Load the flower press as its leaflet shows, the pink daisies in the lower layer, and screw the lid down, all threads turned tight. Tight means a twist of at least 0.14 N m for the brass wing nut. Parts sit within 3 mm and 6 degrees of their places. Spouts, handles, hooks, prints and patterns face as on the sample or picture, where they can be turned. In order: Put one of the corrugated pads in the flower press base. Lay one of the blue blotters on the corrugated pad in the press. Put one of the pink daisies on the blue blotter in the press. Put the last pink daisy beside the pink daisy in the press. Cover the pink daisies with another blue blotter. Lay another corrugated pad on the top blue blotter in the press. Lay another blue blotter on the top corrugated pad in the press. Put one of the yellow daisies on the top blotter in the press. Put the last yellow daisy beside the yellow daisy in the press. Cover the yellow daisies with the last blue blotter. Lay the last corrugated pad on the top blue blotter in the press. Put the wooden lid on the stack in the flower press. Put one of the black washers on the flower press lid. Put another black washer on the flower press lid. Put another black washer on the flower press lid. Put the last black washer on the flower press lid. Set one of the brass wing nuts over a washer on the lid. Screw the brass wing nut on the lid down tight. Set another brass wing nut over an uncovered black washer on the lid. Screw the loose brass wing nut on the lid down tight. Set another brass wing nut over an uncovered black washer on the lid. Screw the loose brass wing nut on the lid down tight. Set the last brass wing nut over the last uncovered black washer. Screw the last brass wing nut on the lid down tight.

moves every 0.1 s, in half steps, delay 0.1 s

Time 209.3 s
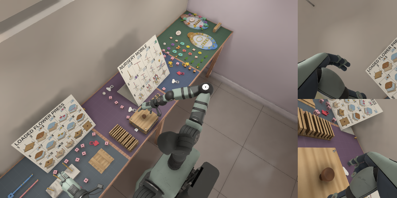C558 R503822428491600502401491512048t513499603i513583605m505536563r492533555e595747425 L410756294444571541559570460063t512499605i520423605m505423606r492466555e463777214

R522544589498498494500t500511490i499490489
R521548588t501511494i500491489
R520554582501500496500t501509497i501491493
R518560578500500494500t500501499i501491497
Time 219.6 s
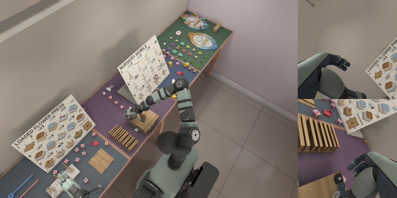C558 R478831418499600500401499511020t514517590i514562591m505537562r492534555e556739427 L410756294444571541559570459063t512499605i520423605m505423606r492466555e463777214

R502484499
hold
hold
hold
R512500513
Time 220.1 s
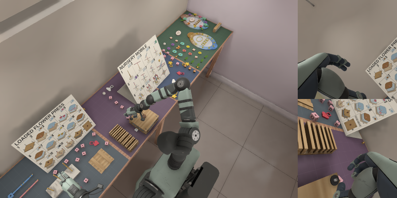C558 R478828417499600499401499511020t514517590i514562591m505537562r492534555e558737426 L410756294444571541559570460063t512499605i520423605m505423606r492466555e463777214

R525500530
R545500556e558518514
R559500575e575524514
R568504584e578526511
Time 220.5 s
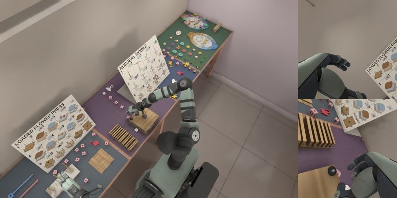C558 R482828424499600500401499511020t514517590i514562591m505537562r492534555e564739428 L410756294444571541559570460063t512499605i520423605m505423606r492466555e463777214

R569506586e573528506
R566512585502500499500
R566518583
R563526582
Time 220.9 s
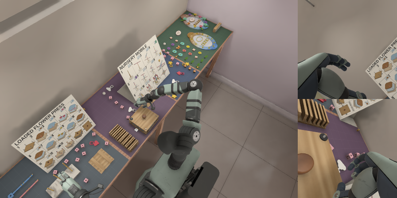C558 R496830442499600500401499511020t514517590i514562591m505537562r492534555e580745429 L411756295444571541559570459063t512499605i520423605m505423606r492466555e463778214

R563534580
R559542575
R554544570
R542536552
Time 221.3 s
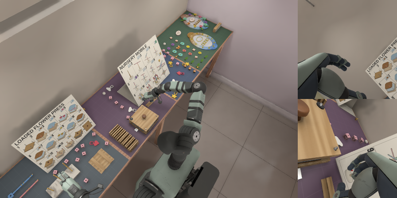C558 R509837459499600500401499511020t514517590i514562591m505537562r492534555e586751430 L411756295444571541559570459063t512499605i520423605m505423606r492466555e463777214

R529526535
R515512515
R505502503
hold
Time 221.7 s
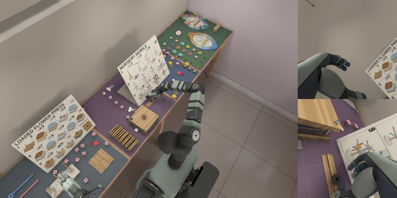C558 R516843467499600500401499511020t514517590i514562591m505537562r492534555e586755431 L411756295444571541559570459063t512499605i520423605m505423606r492466555e463777214

hold
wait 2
R499498496
hold
hold
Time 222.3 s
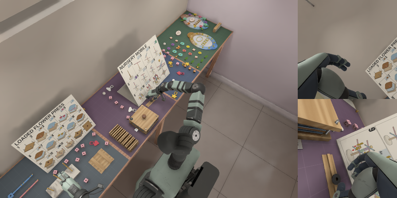C558 R516843467499600500401499511020t514517590i514562591m505537562r492534555e586755431 L411756295444571541559570459063t512499605i520423605m505423606r492466555e463777214

hold
R503510497
R505520496
R504524499
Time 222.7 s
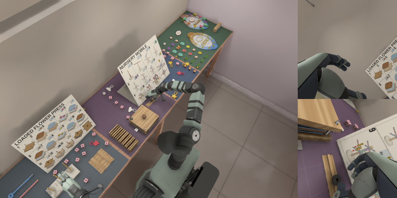C558 R516843467499600500401499511020t514517590i514562591m505537562r492534555e586755431 L411756295444571541559570459063t512499605i520423605m505423606r492466555e463777214

R502522499
R501516498
R500510500
hold
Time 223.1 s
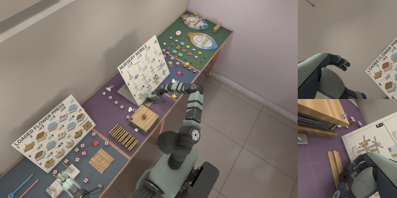C558 R516849467499600500401499511020t514517590i514562591m505537562r492534555e584757432 L411756295444571541559570459063t512499605i520423605m505423606r492466555e463777214

hold
R501498498
hold
Rt500502500i500499500
Rt500505500i500495500
Rt501508500i501492500
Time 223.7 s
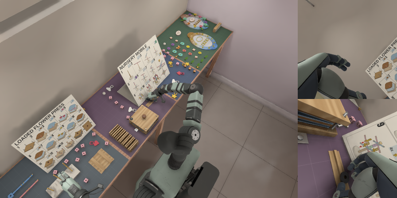C558 R516849467499600500401499511020t514517590i514562591m505537562r492534555e584757432 L411756295444571541559570459063t512499605i520423605m505423606r492466555e463777214

Ri501495500
Rt500501499i500499499m500500499
Rt500496500i500499500m500500501
Rt500499501i500496501m500500501
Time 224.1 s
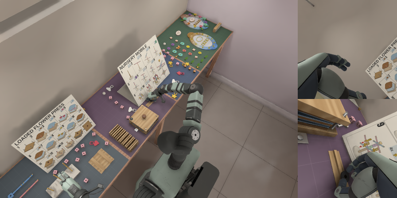C558 R516849467499600500401499511010t515524590i515556591m505537562r492534555e584757432 L411756295444571541559570459063t512499605i520423605m505423606r492466555e463777214

Rt500502501
Rt500504500
Rt500504500
Rt500501499i500498499m500500499
